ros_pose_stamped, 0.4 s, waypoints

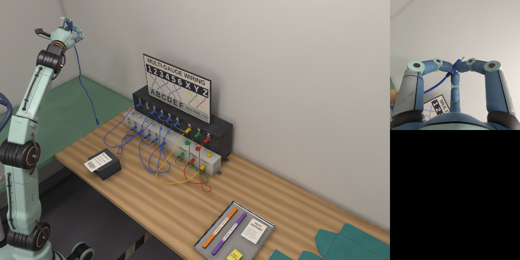R 558 259 667, 81 57 15, 44 -75 50, 11, tips 0 -14 132, 11 6 131, -12 7 132. Base. Camera -121 -981 1186, 58 49 -65, 63 -78 -3
pose: {position: {x: 0.5577, y: 0.2594, z: 0.6666}, orientation: {x: -0.550, y: -0.353, z: -0.757, w: 0.033}}
gripper: {position: 0.0106}
thumb: {thumb_x: 0.0000, thumb_y: -0.0138, thumb_z: 0.1322}
index: {index_x: 0.0105, index_y: 0.0056, index_z: 0.1315}
middle: {middle_x: -0.0121, middle_y: 0.0075, middle_z: 0.1319}
base: {forward: 0.0000, left: 0.0000, turn_left: 0.000}

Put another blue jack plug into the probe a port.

pose: {position: {x: 0.5676, y: 0.3243, z: 0.6591}, orientation: {x: -0.533, y: -0.371, z: -0.758, w: 0.061}}
gripper: {position: 0.0000}
thumb: {thumb_x: 0.0000, thumb_y: -0.0058, thumb_z: 0.1262}
index: {index_x: 0.0105, index_y: 0.0056, index_z: 0.1327}
middle: {middle_x: -0.0041, middle_y: -0.0016, middle_z: 0.1239}
base: {forward: 0.0000, left: -0.0001, turn_left: 0.000}
